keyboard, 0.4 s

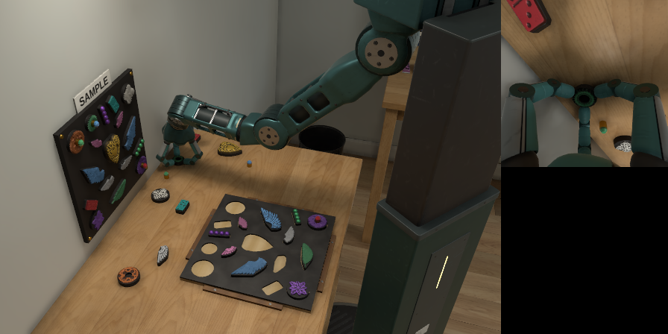R -219 904 1206, -10 99 3, 24 6 -97, 33, tips 0 -26 135, 22 12 136, -21 12 136. Base. Camera 906, 0 61 79, 100 0 0

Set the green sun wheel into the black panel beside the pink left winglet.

> d17 s6 x15
